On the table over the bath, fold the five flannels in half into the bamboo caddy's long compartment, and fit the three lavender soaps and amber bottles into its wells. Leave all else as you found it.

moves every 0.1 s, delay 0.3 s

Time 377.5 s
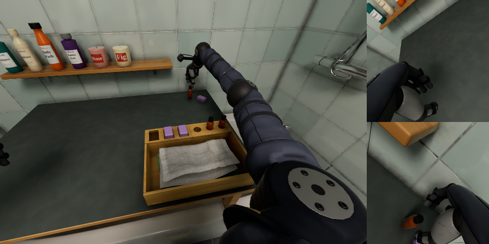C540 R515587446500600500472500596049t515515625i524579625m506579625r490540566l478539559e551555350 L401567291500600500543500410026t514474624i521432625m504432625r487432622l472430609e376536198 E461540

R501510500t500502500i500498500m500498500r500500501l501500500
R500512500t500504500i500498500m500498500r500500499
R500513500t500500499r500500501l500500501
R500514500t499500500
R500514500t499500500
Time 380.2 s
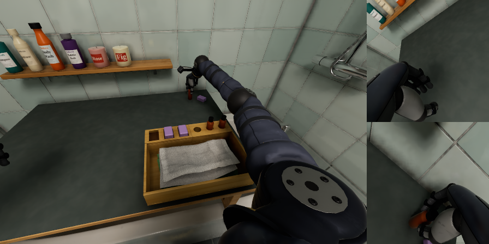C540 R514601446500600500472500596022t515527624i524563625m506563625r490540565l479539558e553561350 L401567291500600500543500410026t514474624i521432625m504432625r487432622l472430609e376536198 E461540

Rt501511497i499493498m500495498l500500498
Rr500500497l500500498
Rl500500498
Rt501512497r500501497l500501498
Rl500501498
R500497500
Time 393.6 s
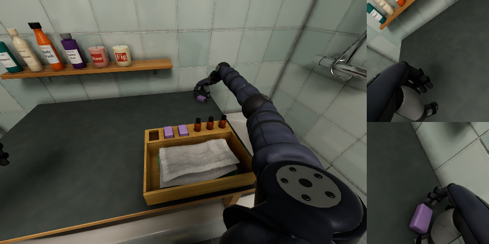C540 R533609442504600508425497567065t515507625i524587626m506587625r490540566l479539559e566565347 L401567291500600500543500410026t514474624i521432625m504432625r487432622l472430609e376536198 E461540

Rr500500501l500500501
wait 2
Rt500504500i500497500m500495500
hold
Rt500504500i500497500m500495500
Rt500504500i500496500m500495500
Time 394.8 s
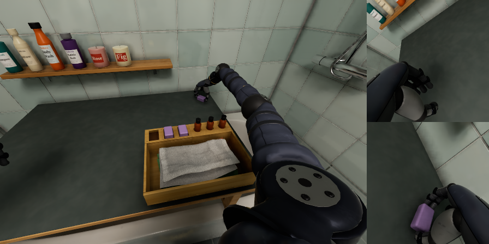C540 R533610442504600508425497567051t515513625i523580626m506578626r490540566l479539560e565565347 L401567291500600500543500410026t514474624i521432625m504432625r487432622l472430609e376536198 E461540

Rt500503500i500499500m500498500
Rt501510499i500497499m500495499r500500498l500500498
Rt501516498i500495499m500493498r500500497l501500497
Rt501516498i499493499m500493498r500500497
Rt501516498i499491499m500492498r500500497l501501497
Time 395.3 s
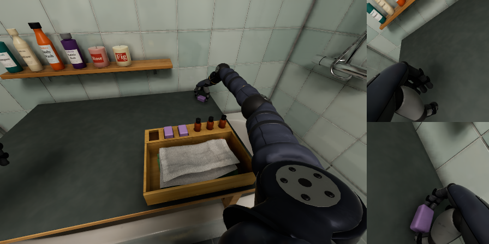C540 R533610442504600508425497567050t515512625i524577626m506577626r490540566l479539560e565565347 L401567291500600500543500410026t514474624i521432625m504432625r487432622l472430609e376536198 E461540

Rr500500497
Rr500500497l500500498
Rr500500497l500500498
hold
Rr500501497l500501498
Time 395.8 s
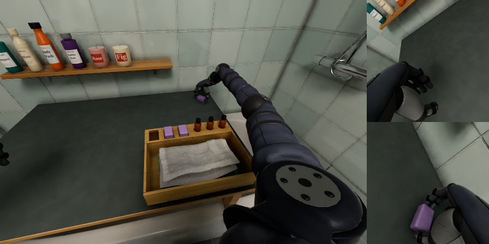C540 R533610442504600508425497567047t515514624i524576626m507576625r490540560l479540554e565565347 L401567291500600500543500410026t514474624i521432625m504432625r487432622l472430609e376536198 E461540

R500497499
R500491499
R500485499r500501499l500501499
R498480497500501500500
R495478491500502500500
R490476481500504500500r499501499l500500499
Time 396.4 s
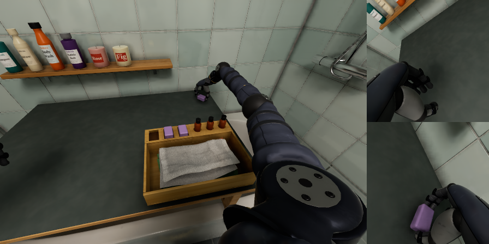C540 R532606442504600508425497567047t515514624i524576626m507576625r490541557l478541552e566564347 L401567291500600500543500410026t514474624i521432625m504432625r487432622l472430609e376536198 E461540

R486478475499505500500
R485483473499505501500
R483487473500505501500e521494492
R483489474500505500500
R482489473499505500500
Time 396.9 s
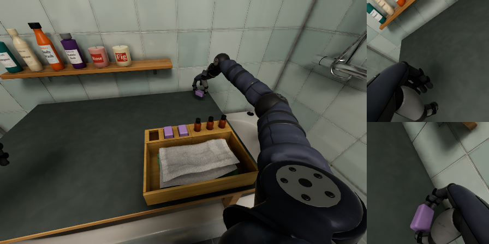C540 R527595432504600508431497572047t515514624i524576626m507576625r490542556l478541551e578563343 L401567291500600500543500410026t514474624i521432625m504432625r487432622l472430609e376536198 E461540

R481490472499505500500
R480490472500505500500
R479491472500505500500
R479492472499505501500
R479492472499505501500
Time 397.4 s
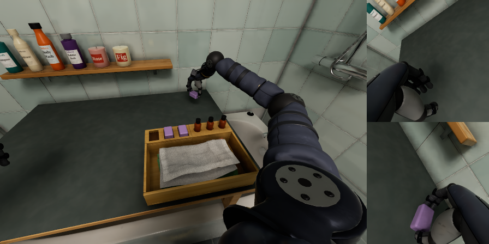C540 R517590417505600508438497578047t515514624i524576626m507576625r490542556l478541551e585561340 L401567291500600500543500410026t514474624i521432625m504432625r487432622l472430609e376536198 E461540

R480493471500505500500
R479494471500505500500
R480496471499505500500
R480497471499506500500
R480497471500506500500e491498505
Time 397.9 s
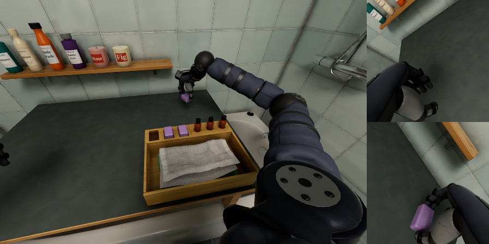C540 R505586401505600507446497584047t515514624i524576626m507576625r490542556l478541551e584560340 L401567291500600500543500410026t514474624i521432625m504432625r487432622l472430609e376536198 E461540

R481498470500506500500
R481499470499506500500
R481499470499506499500
R481499471500507499500
R481499471500507500500
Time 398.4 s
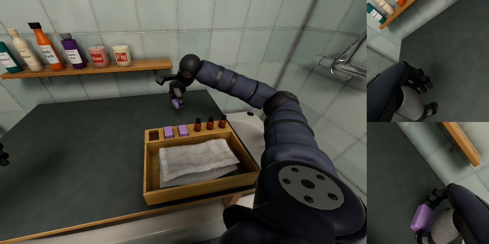C540 R495584385506600506456497590047t515514624i524576626m507576625r490542556l478541551e579560343 L401567291500600500543500410026t514474624i521432625m504432625r487432622l472430609e376536198 E461540

R482499470500507500500
R483499469499507500500
R483500469499507500500e473498507
R483500469500506500500e476493507
R484499469500506500500e476486506
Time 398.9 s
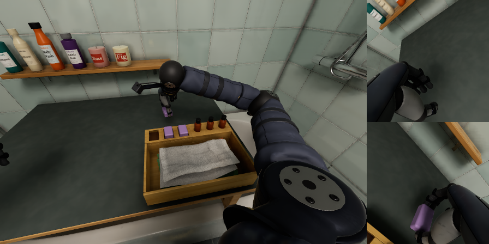C540 R485584368507600505469497595047t515514624i524576626m507576625r490542556l478541551e566562347 L401567291500600500543500410026t514474624i521432625m504432625r487432622l472430609e376536198 E461540

R486499468499505499500e476482505
R488502469499504499500e478481504
R491506473500504500500e481486502 Le500501500
R494508482e489490501
R497511492e496495500
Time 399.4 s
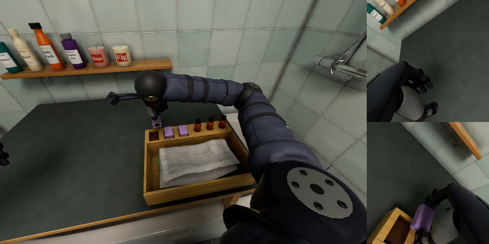C540 R477585351508600504479498598047t515514624i524576626m507576625r490542556l478541551e553555350 L401567291500600500543500410026t514474624i521432625m504432625r487432622l472430609e376536198 E461540

R500509498e501499500
hold
hold
hold
R500501500
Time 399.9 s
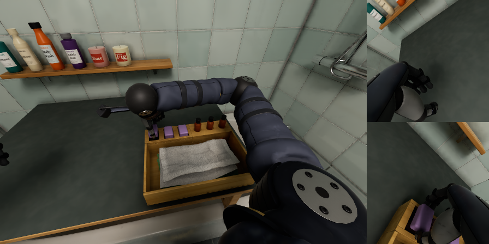C540 R475589346508600504481497598047t515514624i524576626m507576625r490542556l478541551e550552350 L401567291500600500543500410026t514474624i521432625m504432625r487432622l472430609e376536198 E461540

R500502500e501497500
R500503500e502495500
R500504500e500493499
R500504500e502495500
R500503500e500494499
R501504500e501493499
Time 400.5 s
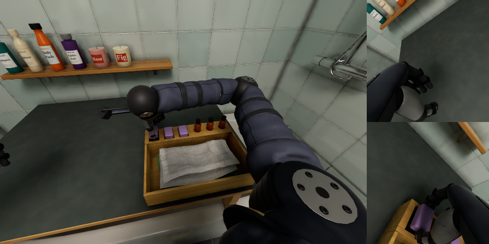C540 R475590346508600504481497598047t515514624i524576626m507576625r490542556l478541551e551550350 L401567291500600500543500410026t514474624i521432625m504432625r487432622l472430609e376536198 E461540

R501503500e500495499
R500503500e499496499
R500504500
R500503500
R500504500
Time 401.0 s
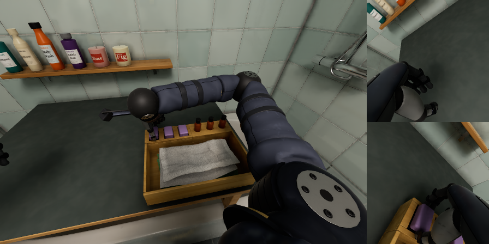C540 R475592347508600504481497598047t515514624i524576626m507576625r490542556l478541551e551548350 L401567291500600500543500410026t514474624i521432625m504432625r487432622l472430609e376536198 E461540

R500500500
hold
hold
hold
hold
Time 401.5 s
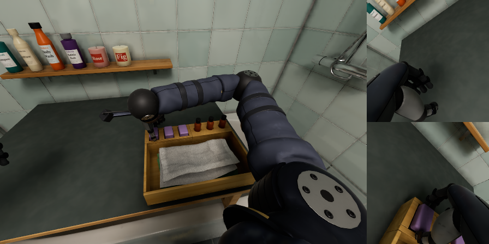C540 R475592346508600504481498598047t515514624i524576626m507576625r490542556l478541551e552547350 L401567291500600500543500410026t514474624i521432625m504432625r487432622l472430609e376536198 E461540

hold
Rt502513499i499494499m499494499r500501500
Rt501505500i500498500m500498500
R500499500t500499500i500501500m500501500r500499500
Rt500498500i500502500m500502500r500499500
Rt500497500i500503500m500503500
Rt500496500i500504500m500504500
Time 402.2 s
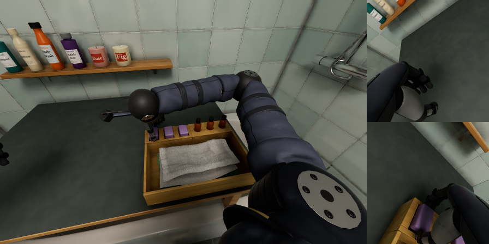C540 R475592346508600504481498598049t515513625i524577626m507577626r490543556l478541551e551547350 L401567291500600500543500410026t514474624i521432625m504432625r487432622l472430609e376536198 E461540

Rt500495500i500508500m500507500r500498502l500499501
Rt500497500m500506500r500499506l501498505
Rr500499506l501499504
Rl500501504
Rr500500502l500499504
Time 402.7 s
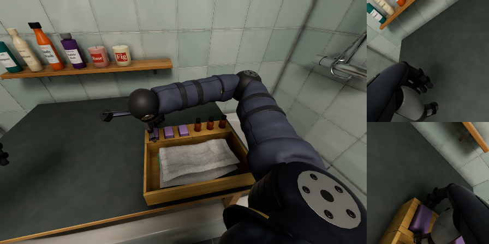C540 R475592346508600504481497598063t515507625i524585626m506585625r490540559l478540553e551547350 L401567291500600500543500410026t514474624i521432625m504432625r487432622l472430609e376536198 E461540

Rr500500502l501499504
Rr500500502
Rr500500502
Rr500500502
Rm500501500 Lt501503500i500498500m500497500r500497500l500497500
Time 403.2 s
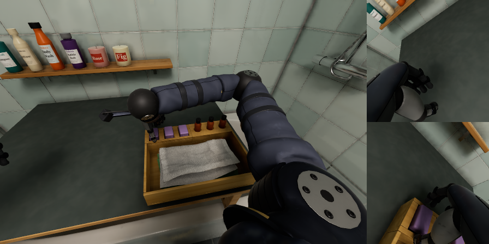C540 R475592346508600504481497598064t515507625i524586626m506586625r490540565l479539559e551547350 L401567291500600500543500410026t514474624i521432625m504432625r487432622l472430609e376536198 E461540

R500497500
R500494500t500499500i500501500m500502500 Lt500503500i500497500m500497500r500497500l500497500
R500489500e501489499 Lt500506500i500494500m500494500r500494500l500494500
R500486500t500497500i500504500m500503500e501483498 Lt500503500i500497500m500497500r500497500l500497500
R500483499500499500500e502485498 Lt500510500i500490500m500491500r500491500l501492500
R500481498499498500500t500496500i500504500m500504500e503488498 Lt500503500i500497500m500498500r500498500l500498500
R500479497499494502500t500496500i500503500m500504500 Lt500510500i500491500m500491500r500491500l500491500
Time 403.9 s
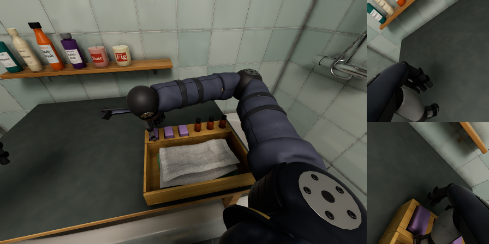C540 R475588347508600504481497598066t515506625i524587626m507588625r490540566l479539559e552543350 L401567291500600500543500410037t515479624i521427625m504426625r487426622l472424609e376536198 E461540

R499479496499491503500t500496500i500504500m500504500 Lt500502500i500498500m500498500r500498500l500497500
R499480494499489503500t500496500i500504500m500504500 Lt500510500i500491500m500491500r500490500l500491499
R499481493498488503500t500496500i500504500m500504500 Lt500502500i500498500m500498500r500498500l500497499
R499481493498489503500t500496500i500503500m500504500 Lt500510500i500491500m500491500r500491500l501496499
R498481493499491503500t500496500i500504500m500504500 Lt500503500i500497500m500497500r500497500l500498500
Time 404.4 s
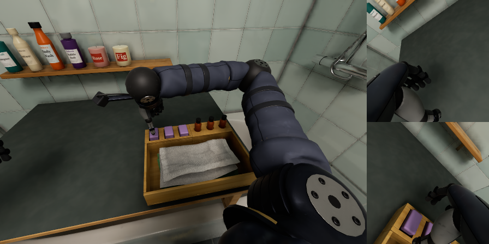C540 R475578345504600503471498596078t515500625i524594626m507594625r490540566l479539559e556538348 L401567291500600500543500410055t515488625i521418625m504418625r487418622l473415610e376536198 E461540

R498482492499491502500 Lt500510500i500490500m500490500r500490500l500491497
R498482491498491501500t500496500i500504500m500504500 Lt500504500i500497500m501496500r500497500l500497499
R497482491498491502500 Lt500510500i500490500m501490500r500490499l500492496
R496483490499491502500t500496499i500503499m500504500 Lt500504500i499496500m500496500r500496499l500496498
R496483489499491501500 Lt500507499i499493500m500492500r501492500l499493497
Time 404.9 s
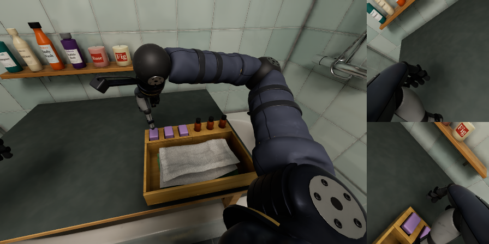C540 R474567341499600501453499588091t515494625i524600626m507599626r490540566l479539559e560536347 L401567291500600500543500410077t515499625i522407626m504407626r487406622l473406607e376536198 E461540

R496483488498491501500t501497499i500502499m500503499 Ll500497499
R496485489498492501500i500502500m500502500e500492498 Lt500506499i500495499m500494500r500494500l500496498
R497488490499493501500 Lr500497500
R498491492499494500500t500499500i500501500m499501500 Lt501503499i500497499m500497499r500497500
R498494494499496500500t500499500 Lm500498500l500499499
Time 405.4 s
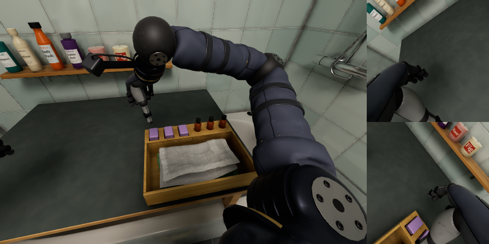C540 R471558335497600498438500579096t515489623i524604625m507605625r490540566l479539559e560533347 L401567291500600500543500410096t515509624i521397625m504397626r488396622l472398604e376536198 E461540

R499497497m500501500 Li500499500m500499500
hold
hold
hold
hold
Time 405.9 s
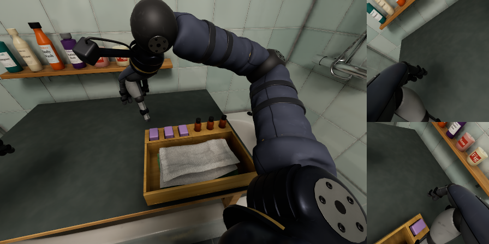C540 R470554331497600496433501574096t515488623i524605624m506606625r490540566l479539559e559532346 L401567291500600500543500410096t515512623i521394624m504393625r488393622l473399604e376536198 E461540

hold
hold
hold
hold
hold
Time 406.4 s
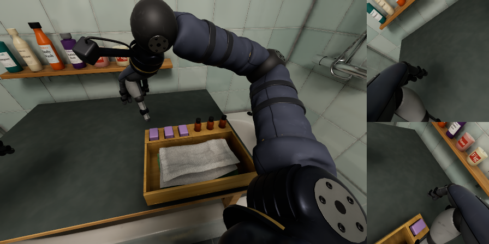C540 R470554331497600496433501574096t515488623i524605624m506607625r490540566l479539559e559532346 L401567291500600500543500410096t515512623i521396625m504393625r488393622l473399604e376536198 E461540

hold
hold
hold
hold
hold
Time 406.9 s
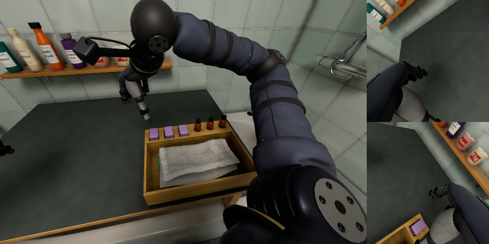C540 R470554331497600496433501574096t515488623i524605624m506607625r490540566l479539559e559532346 L401567291500600500543500410096t515512623i521396625m504393625r488393622l473399604e376536198 E461540

done
